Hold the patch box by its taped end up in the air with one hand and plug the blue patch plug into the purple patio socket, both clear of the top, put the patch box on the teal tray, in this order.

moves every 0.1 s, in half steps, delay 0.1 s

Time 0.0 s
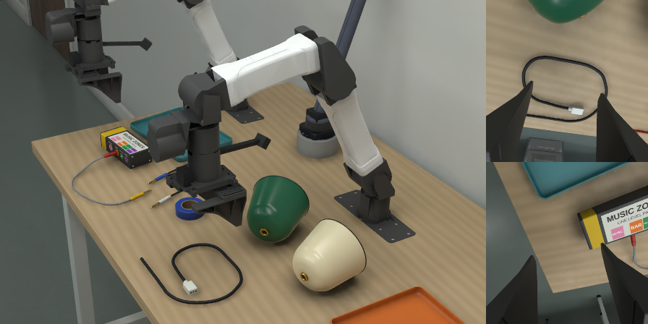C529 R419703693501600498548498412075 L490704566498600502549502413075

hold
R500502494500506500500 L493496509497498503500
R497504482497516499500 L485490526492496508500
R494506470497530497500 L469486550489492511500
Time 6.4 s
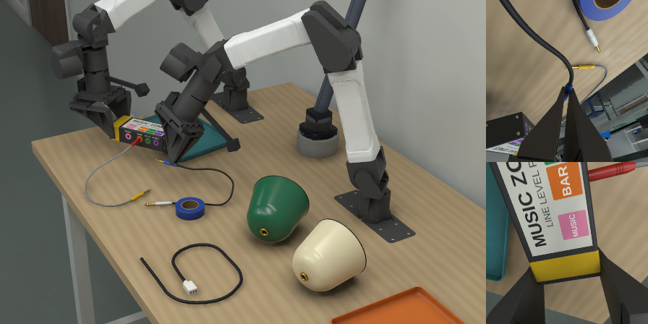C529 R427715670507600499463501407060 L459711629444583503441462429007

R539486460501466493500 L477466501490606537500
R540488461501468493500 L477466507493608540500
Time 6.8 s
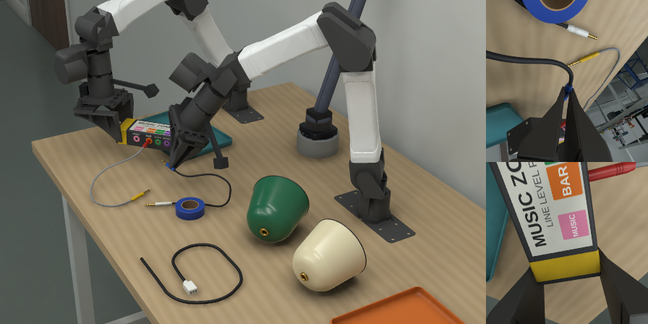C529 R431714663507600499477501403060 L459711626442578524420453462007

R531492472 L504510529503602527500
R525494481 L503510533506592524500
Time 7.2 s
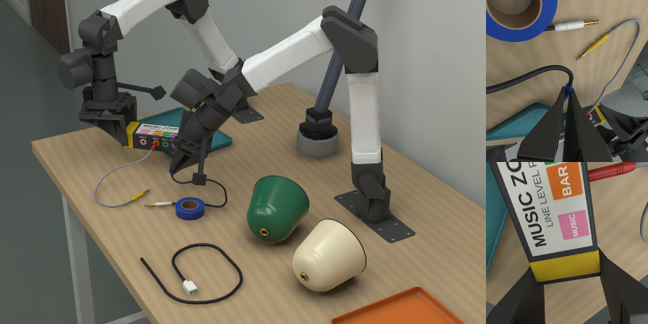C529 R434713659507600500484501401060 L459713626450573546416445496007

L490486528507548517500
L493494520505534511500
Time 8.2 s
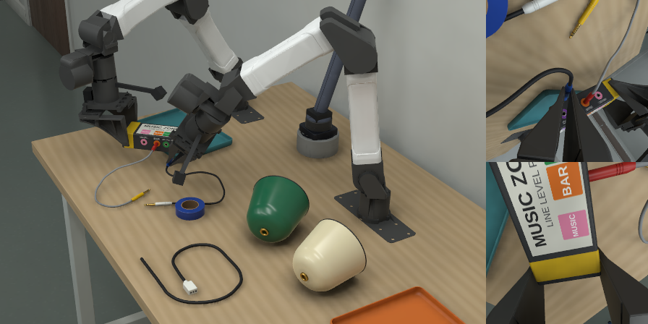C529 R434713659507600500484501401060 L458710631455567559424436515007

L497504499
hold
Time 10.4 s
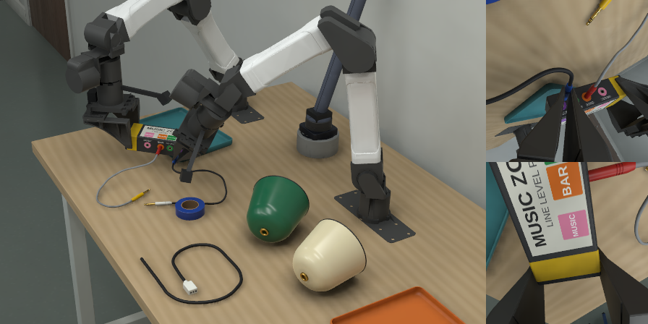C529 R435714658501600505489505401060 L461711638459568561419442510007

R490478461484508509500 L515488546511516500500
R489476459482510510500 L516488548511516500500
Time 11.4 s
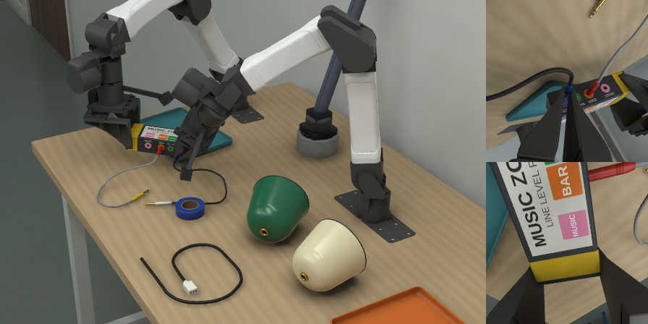C529 R435714657500600505488505401060 L461711640460568562419442511007

R446428321416544516500 L562456643544546492500
R440416302407546517500 L571452652548550491500
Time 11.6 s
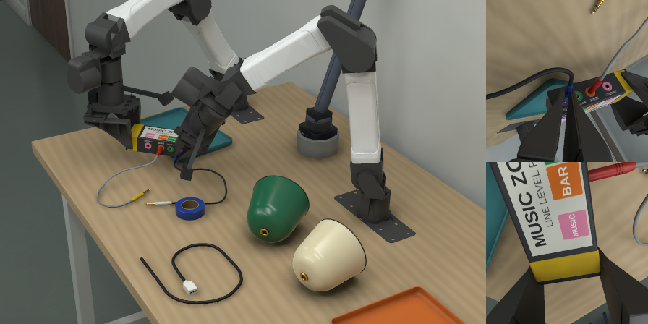C529 R435714657500600504487504401060 L462711641461567563419442511007

R441418303 L572452656545554494500
R443424309414542517500 L571452659544556497500
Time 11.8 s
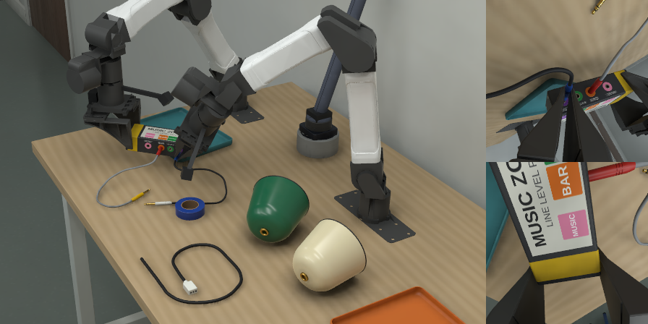C529 R435714656500600503487503401060 L462711642461567563419443511007

R445424313
hold
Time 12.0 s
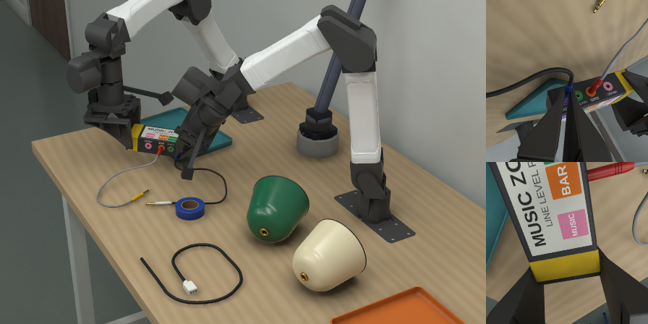C529 R435714656500600503487503401060 L462711642461567563419443511007

hold
hold
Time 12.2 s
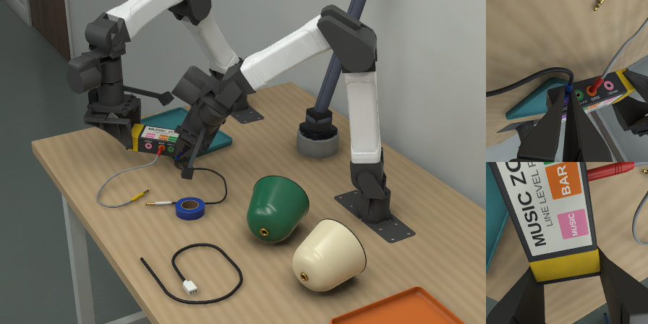C529 R436714656501600503486503401060 L462711643462567564419443512007

hold
R458446359436530514500 L545464607533538497500
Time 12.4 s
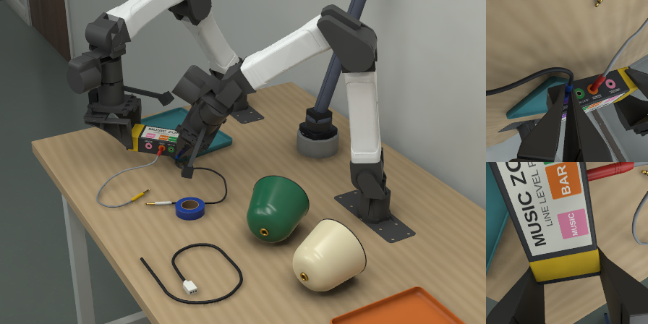C529 R436714656501600503486503401060 L462711643462567563419443512007

R475464404456520510500 L525474570522526500500
R495474452477510503500 L509484531511512500500
R510478493494500496500 L497490497501500502517
R514480503498498496500 L494492492499498503500
R516480502
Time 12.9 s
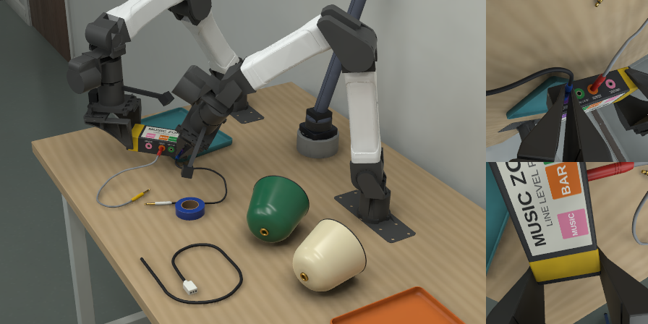C529 R436714657501600504486504401060 L462711643462568563419443512011

hold
L496486495
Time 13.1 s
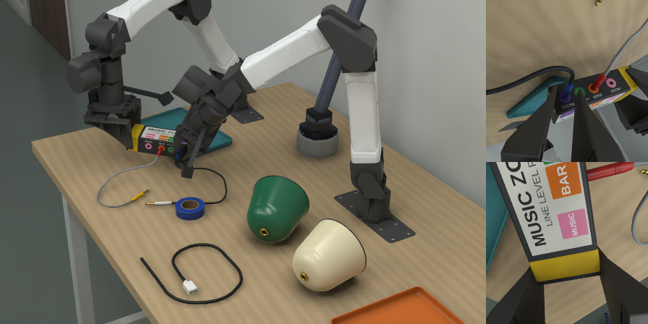C529 R436714657501600505487505401060 L462711642461568563419443512024

R513480499 L505464491502502506500
R513480501 L516436482506502504512
R515476511490506498500 L529414466510496498500
R520470526486514497500 L541396452516488491540
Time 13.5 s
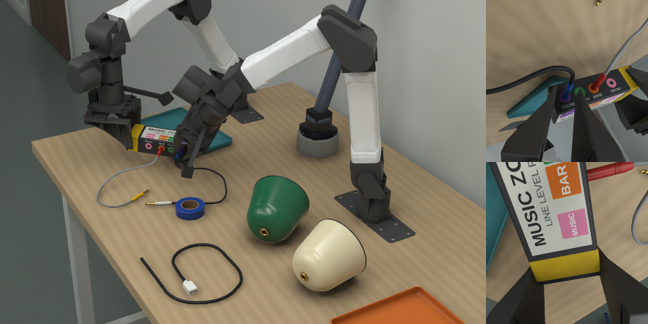C529 R436714657501600505487505401060 L462711641461568563419443512025

R530468557483522496500 L543390452518482486539
R536460580480530498500 L546400459520482481500
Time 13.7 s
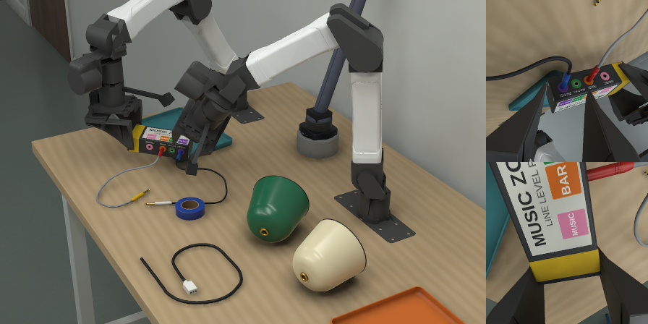C529 R437715659502600506486506401060 L464705638460567563418443509057

R538458601478542499500 L548420471517484478500
R540466611478550499500 L547440482515488479500
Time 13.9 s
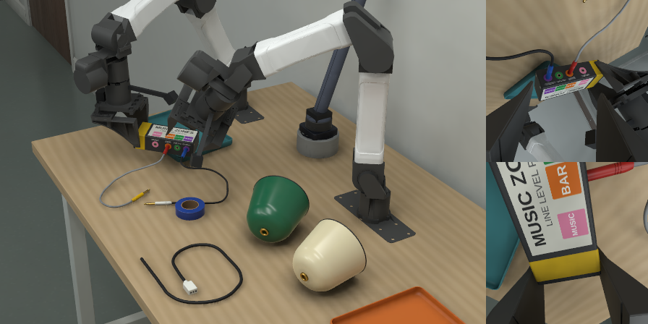C529 R440715666504600506481506402060 L465698634458565563417444503075

R543482612479560496500 L540460492512492482500
R543494608479568496500 L532470498
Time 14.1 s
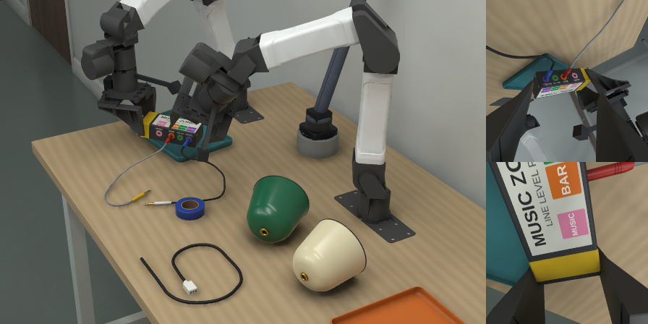C529 R442714676504600503470504405060 L468694632458565563415447498075

R538506595478574494500
R532514580476576495500
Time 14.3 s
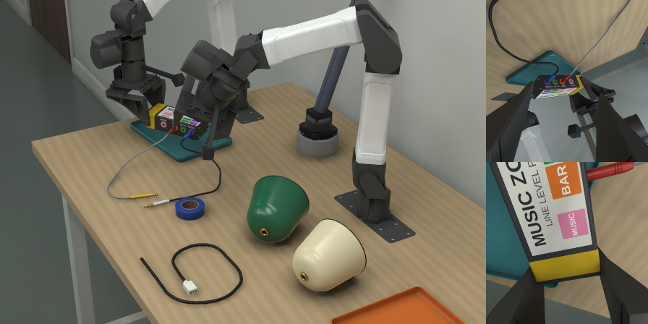C529 R446714687505600502457504410060 L470693632460566564413451497075

R526524561477572497500
R518534542479562496500
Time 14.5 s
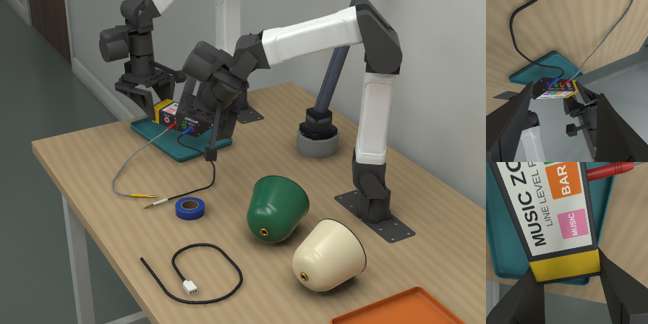C529 R449716696506600500441504419060 L471694632462567564412453496075

R515544524481544495500
R509550511484524494500
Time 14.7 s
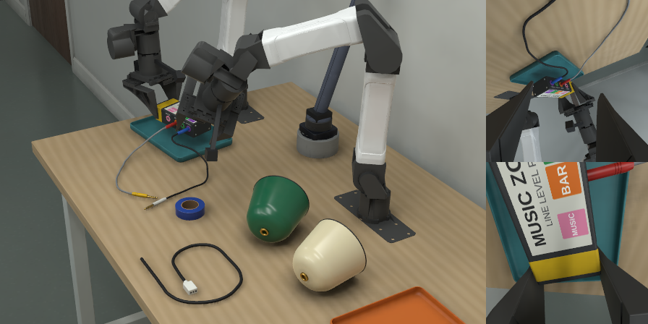C529 R451719703507600497429503430060 L471694632462567564412453496075

R500544500486512497500
R492536492489504500500
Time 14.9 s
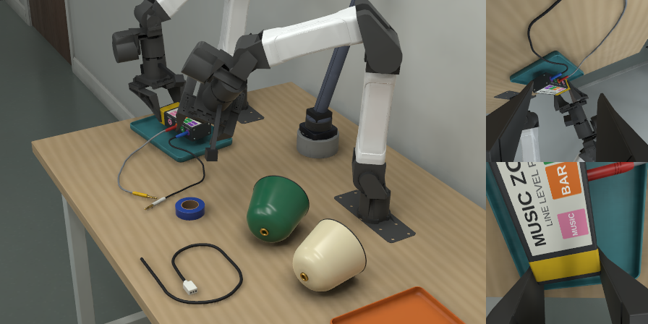C529 R453724706510599497423505436060 L471694632462567564412453496075

R490524487
hold
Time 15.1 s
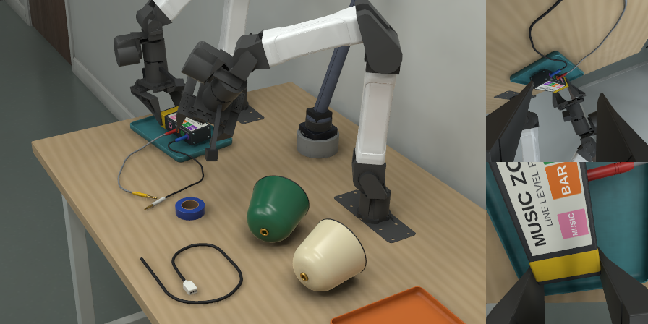C529 R453727707509599496422505438060 L471694632462567564412453496075

hold
R501512491495500498515
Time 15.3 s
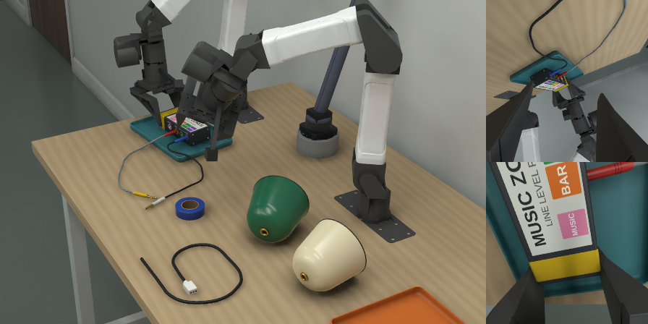C529 R453727707509599496422505437060 L471694632462567564412453496075

R505506496497500497500
R501476497496500500500
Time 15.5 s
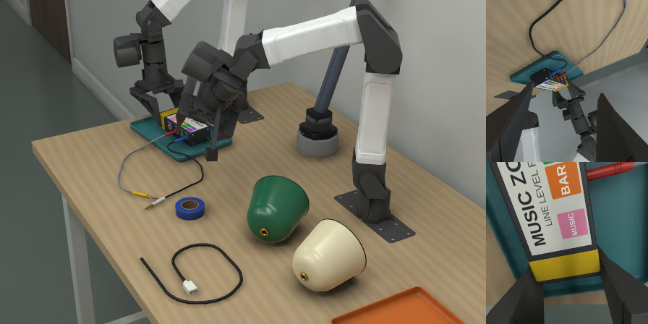C529 R453727707509599496422505437072 L471694632462567564412453496075

R494438502495498504500
R488400514498498505500
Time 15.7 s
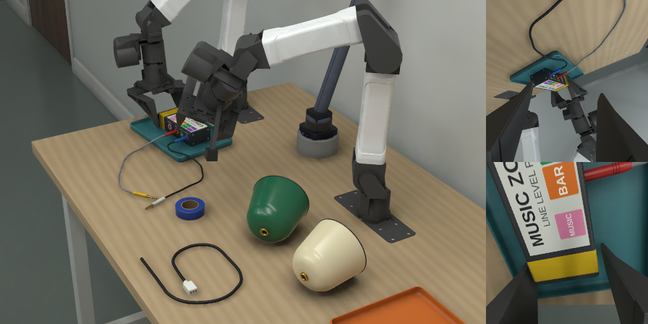C529 R453727707510599496422505437075 L471694632462567564412453496075

R478368525501498508500
R479374537503498503500
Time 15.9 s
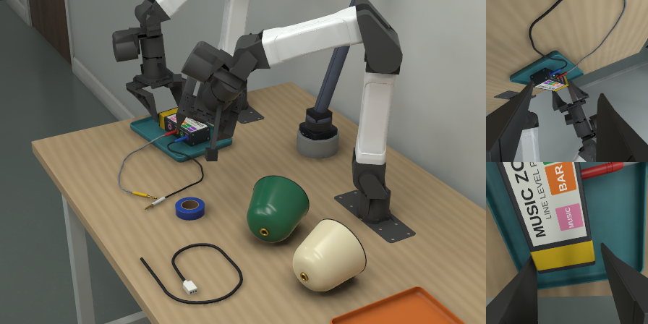C529 R451721707508600495422503438075 L471694632462567564412453496075

R494404548509498490500
R510444545
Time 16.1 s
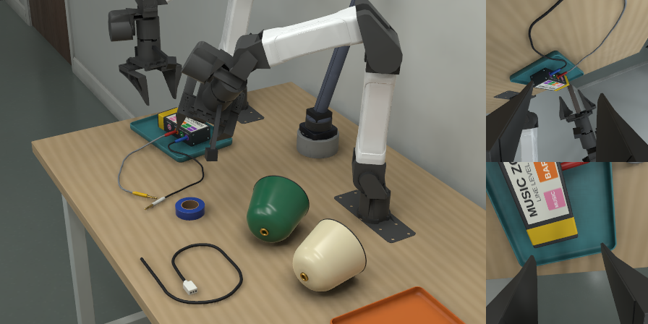C529 R447711708503600494421498438075 L471694632462567564412453496075

R521472535510494483500
hold
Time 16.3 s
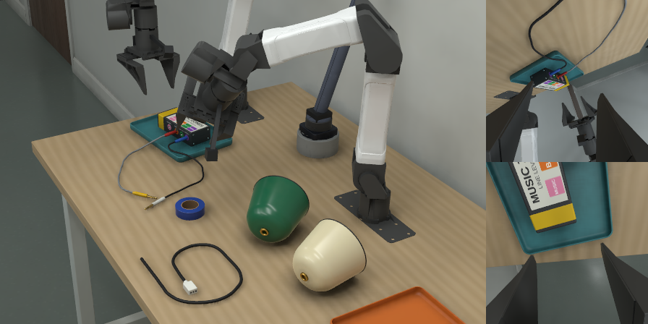C529 R446706711505600495421500439075 L471694632462567564412453496075

hold
hold
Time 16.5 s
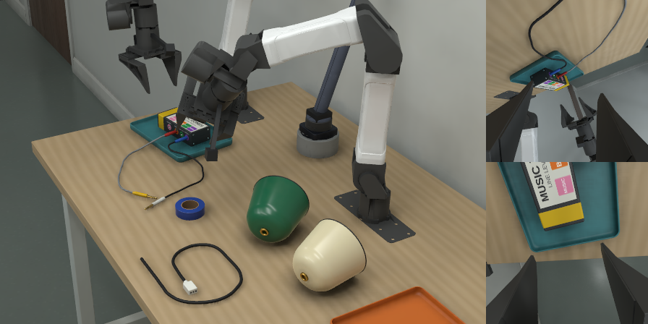C529 R448706712508600496422504438075 L471694632462567564412453496075

hold
hold
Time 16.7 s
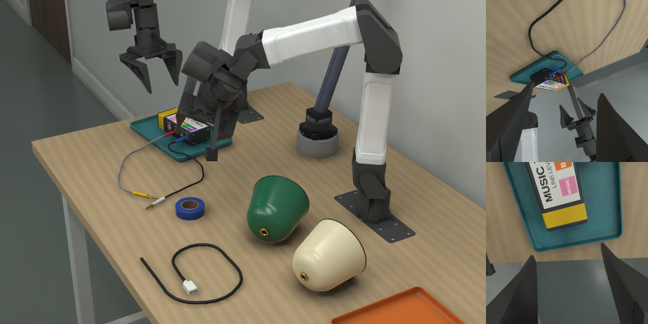C529 R449706712509599496422505437075 L471694632462567564412453496075

hold
hold
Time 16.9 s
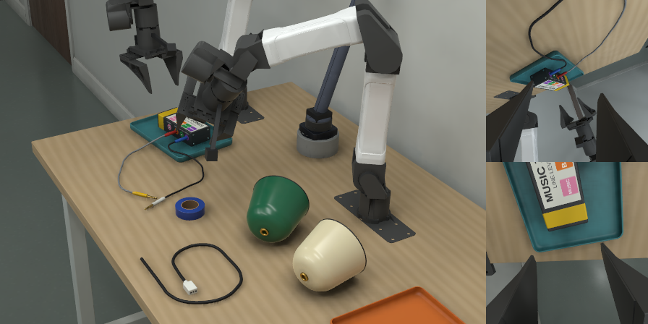C529 R449706712510599496422505437075 L471694632462567564412453496075

hold
hold
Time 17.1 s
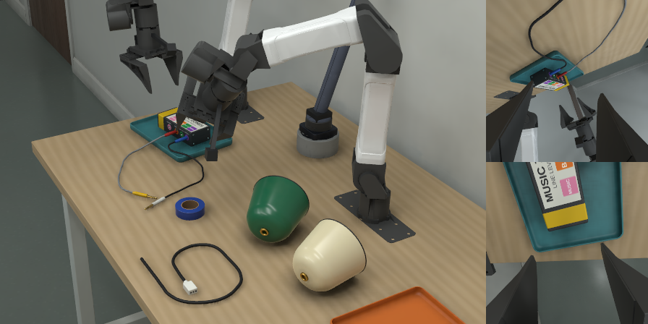C529 R449706712510599496422505437075 L471694632462567564412453496075

hold
hold
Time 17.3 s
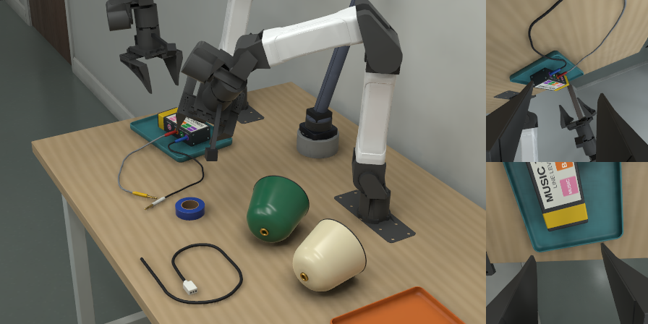C529 R449706712510599496422505437075 L471694632462567564412453496075

hold
hold
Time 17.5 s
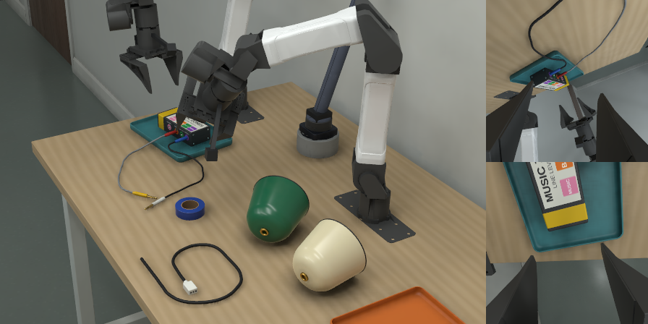C529 R449706712510599496422505437075 L471694632462567564412453496075

done
